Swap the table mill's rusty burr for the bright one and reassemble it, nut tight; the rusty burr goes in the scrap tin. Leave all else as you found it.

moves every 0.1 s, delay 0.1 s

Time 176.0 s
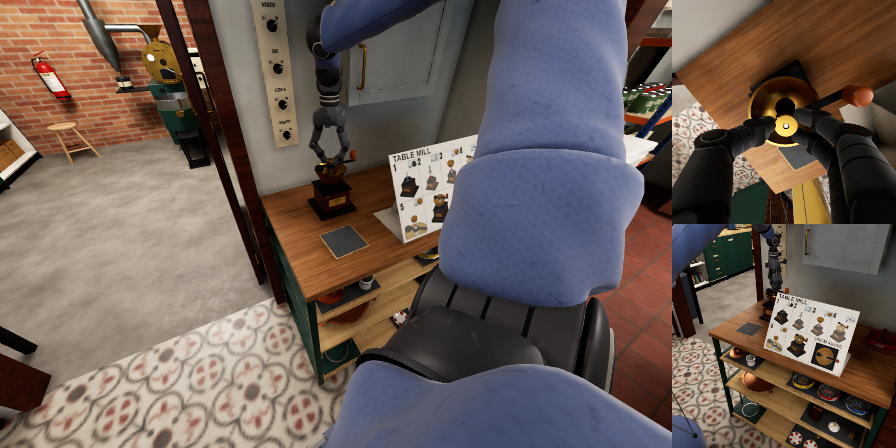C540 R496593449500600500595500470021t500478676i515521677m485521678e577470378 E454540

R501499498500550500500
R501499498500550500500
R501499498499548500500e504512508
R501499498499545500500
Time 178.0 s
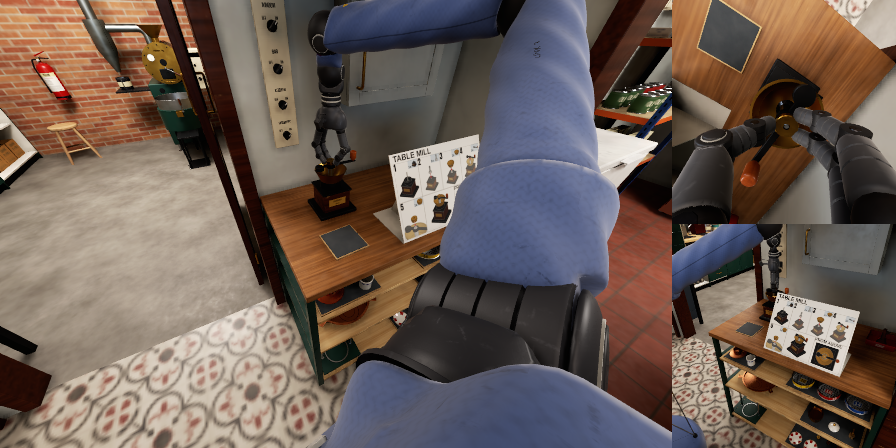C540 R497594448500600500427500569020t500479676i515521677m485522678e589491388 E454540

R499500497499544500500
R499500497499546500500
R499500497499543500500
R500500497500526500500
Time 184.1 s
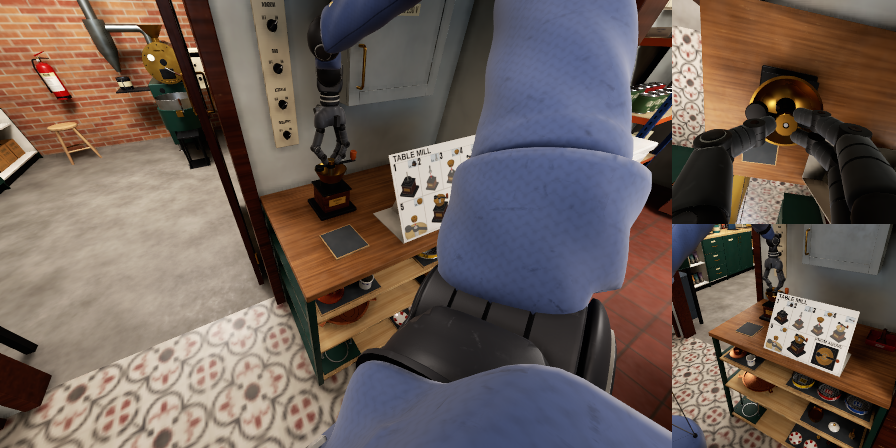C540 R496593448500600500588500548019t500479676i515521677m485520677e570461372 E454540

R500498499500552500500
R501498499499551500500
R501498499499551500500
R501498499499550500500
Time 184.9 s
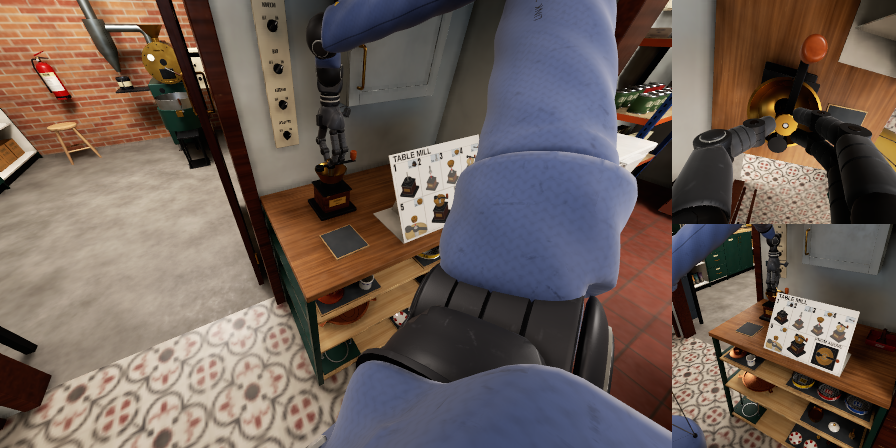C540 R496594449500600500547500412019t500478676i515520677m485519677e581476381 E454540

R502498498500548500500
R502498498500549500500
R502499497499549500500
R502499497499548500500
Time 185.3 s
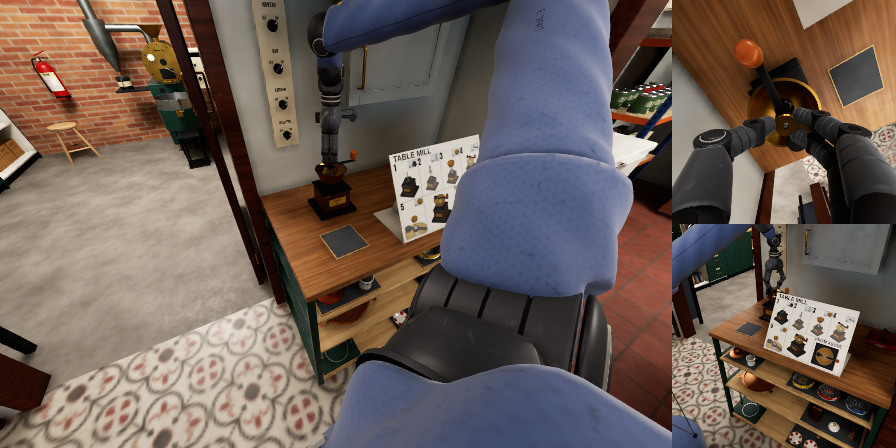C540 R497594449500600500485500401019t500478676i515520677m485520677e584479382 E454540

R502499497499548500500
R502499496499549499500
R502499496499549499500
R502499496500549500500
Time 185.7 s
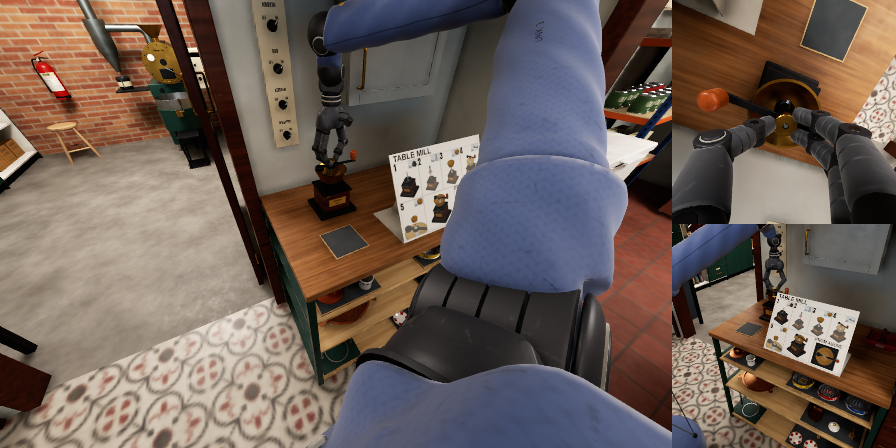C540 R497594449500600500417500445019t500478676i515520677m485520677e586485385 E454540

R502499496500548500500e505516508
R501499496499547500500
R501499496499539500500e497501502
R501499496500532499500e492487495
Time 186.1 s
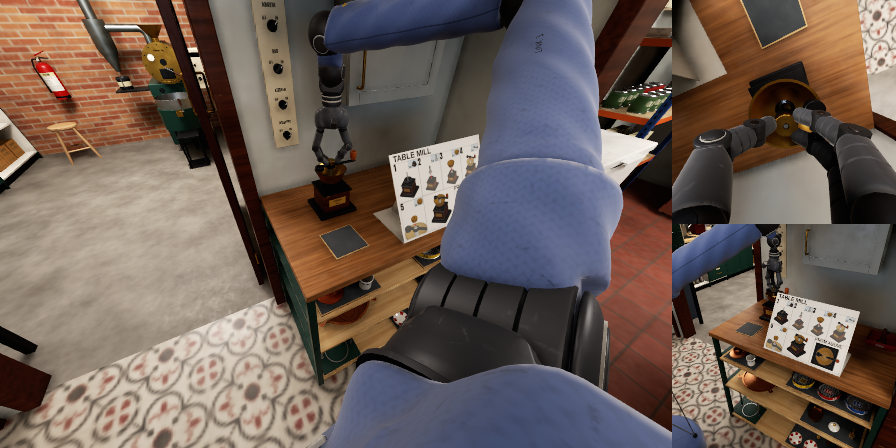C540 R497594448499600500400499509019t500479675i515521677m485521677e588489386 E454540

R500499496500528499500e489481492
R500500497500528500500e488481492
R500499497500528500500t500525488m500476490e490485494
R501499497499527500500
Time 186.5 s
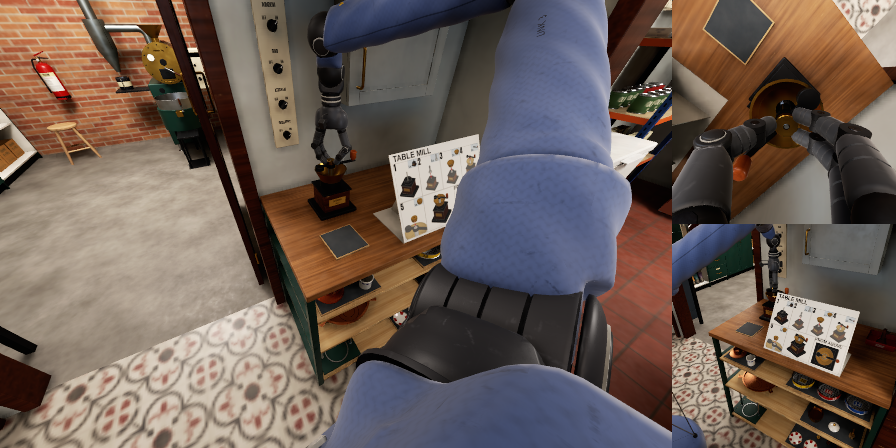C540 R497594448500600500413500550019t500479675i515520677m485522678e585480383 E454540

R501499498499528500500
R501499498500527500500
R501499499500518500500i500482493m500474490
R502499499
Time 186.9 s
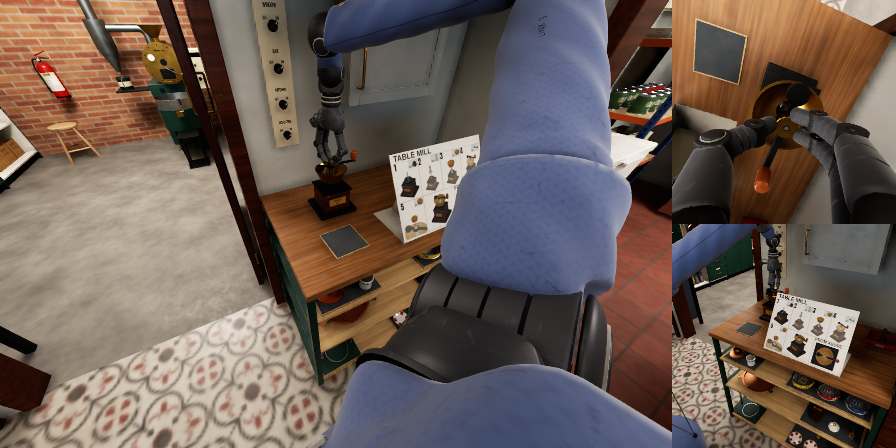C540 R497594448499600500435500576018t500480675i515516676m485523678e586482384 E454540

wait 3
Rt500514495i500492497m500484495
Rt500501500i500499500m500498500
Rt500499500i500501500m500501500
R503499500500500499500t500498500i500502500m500502500
R502499500t500497499i500502499m500503499
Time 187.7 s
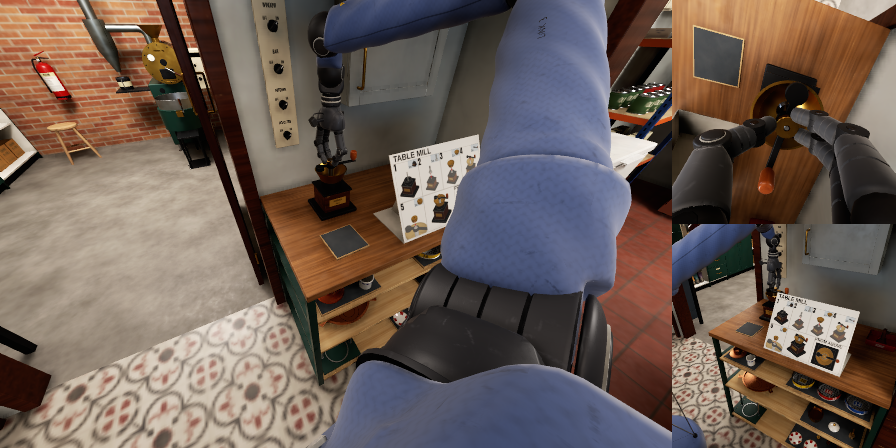C540 R497594448499600500436500577022t500478675i515519677m485526679e586482384 E454540

Rt500492500i500508499m500506499
Rt500491501i500512500m500507500
Ri500512500m500504500
Rt500495501i500508501
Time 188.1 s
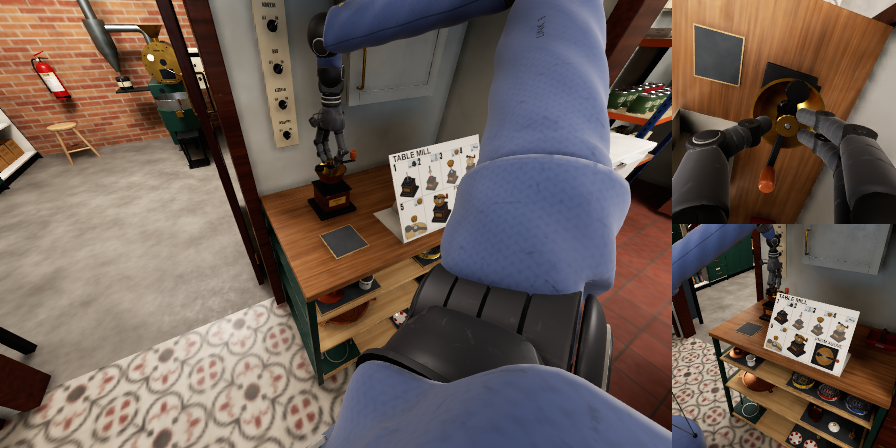C540 R497594448500600500436500577038t500470676i515529677m485532678e585482384 E454540

R499494498t500489501i500510501m500509500e496495498
R499490498t500481501i500516501m500517500e494489495
R500485498t500483500i500515500m500517500e492484492
R500482498i500510500e495486492
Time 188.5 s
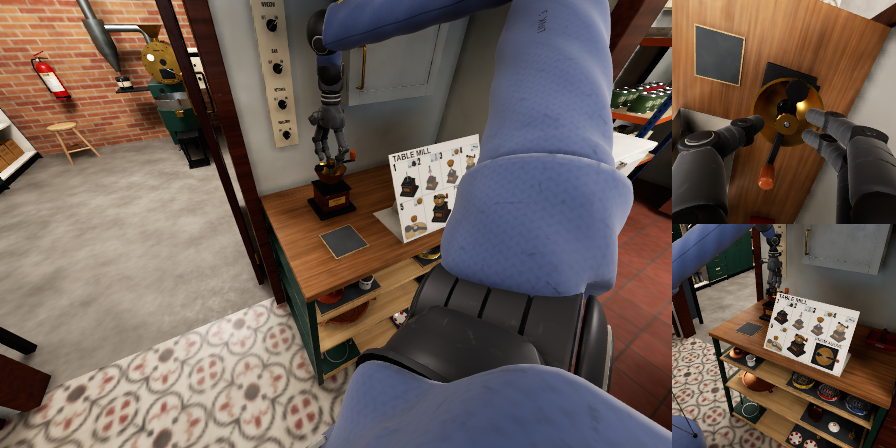C540 R497592448500600500436500577059t500459677i515541678m485540678e584479382 E454540

R501474493506500502500e511490488
R503469487512500503500
R506471481517500504500
R506479476519500504500
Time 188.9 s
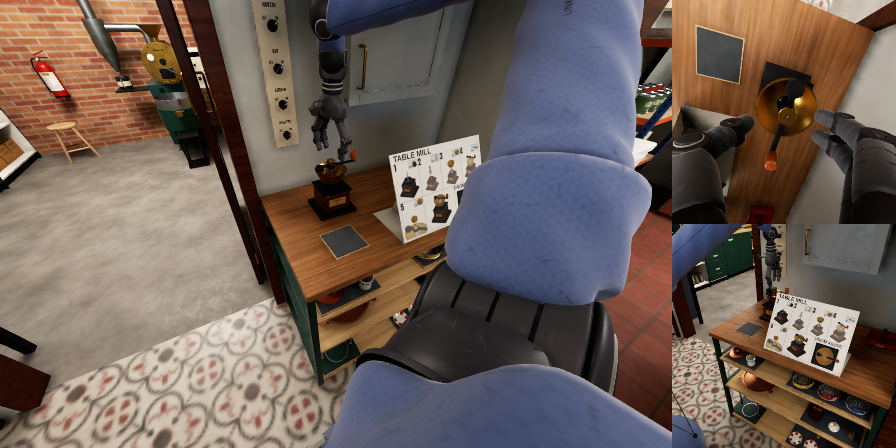C540 R498582446498600509436492576079t500448676i515550678m485550678e590474375 E454540

R505485475520500504500
R504486474522500504500
R504485472523500505500
R505485473522500505500
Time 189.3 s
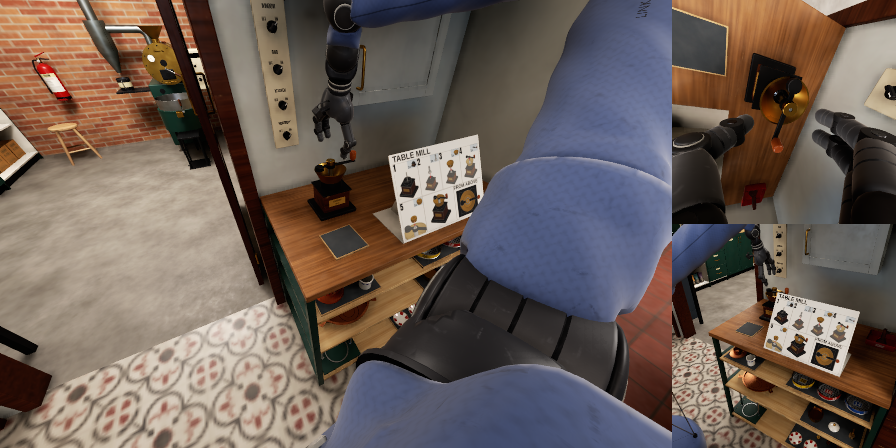C540 R500574435490590543438460568080t500448676i515550678m485551678e613478364 E454540

R504488478517500504500
R502492485511500502500
R501496493505501500500
hold
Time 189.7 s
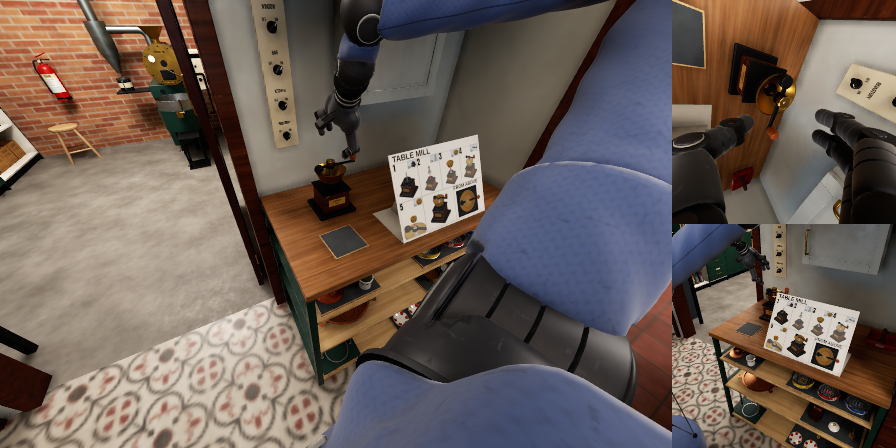C540 R501569428485577562441442556080t500448676i515550678m485551678e618479361 E454540

R500499498500500500500
R500498498
hold
R500498498
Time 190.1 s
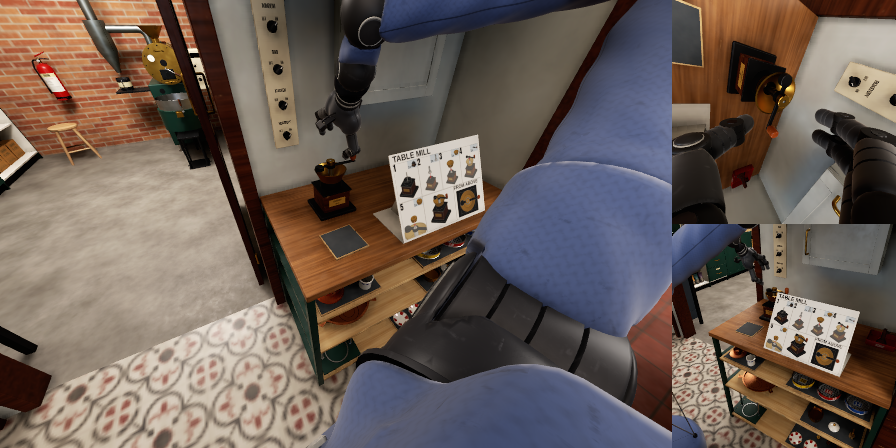C540 R502569428485577563441442556080t500448676i515550678m485551678e619479360 E454540

hold
hold
hold
hold
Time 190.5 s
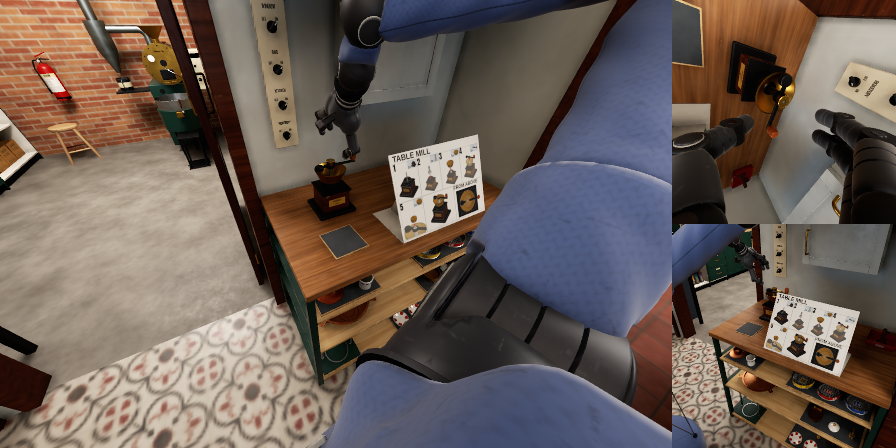C540 R502569428485577562441442556080t500448676i515550678m485551678e619479360 E454540

hold
hold
hold
hold
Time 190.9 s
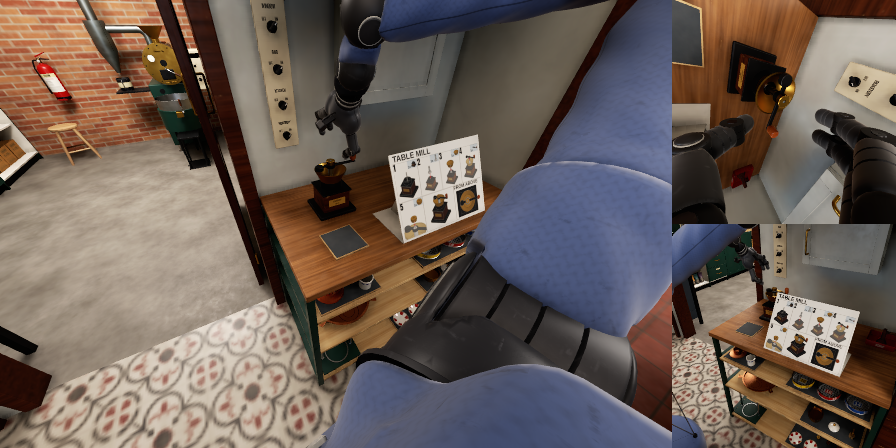C540 R502569428485577562441442557080t500448676i515550678m485551678e619479360 E454540

done
